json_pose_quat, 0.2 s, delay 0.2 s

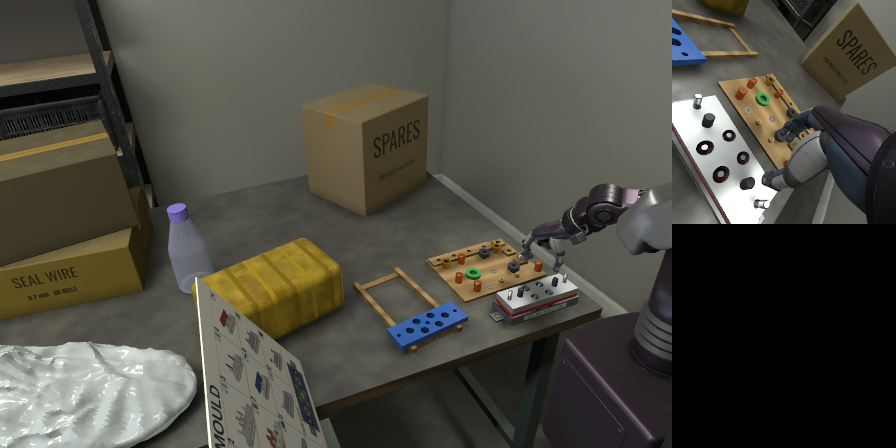R 514 -177 84, -1 0 -100, 88 47 -1, 52, tips 13 7 105, 20 73 105, 5 71 105, -8 34 56, -18 33 50. Base. Camera -256 405 741, 84 -14 -52, -20 -98 -7
{"arm": {"position": [0.514, -0.177, 0.084], "rotation": [0.004, -0.513, -0.858, 0.003], "gripper": 0.052, "thumb": [0.013, 0.007, 0.105], "index": [0.020, 0.073, 0.105], "middle": [0.005, 0.071, 0.105], "ring": [-0.008, 0.034, 0.056], "little": [-0.018, 0.033, 0.050]}, "base": [0.000, 0.000, 0.000]}

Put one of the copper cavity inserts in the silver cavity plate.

{"arm": {"position": [0.544, -0.197, 0.075], "rotation": [0.001, -0.410, -0.912, 0.001], "gripper": 0.036, "thumb": [0.013, 0.016, 0.104], "index": [0.020, 0.063, 0.105], "middle": [0.005, 0.063, 0.105], "ring": [-0.008, 0.034, 0.055], "little": [-0.018, 0.033, 0.049]}}
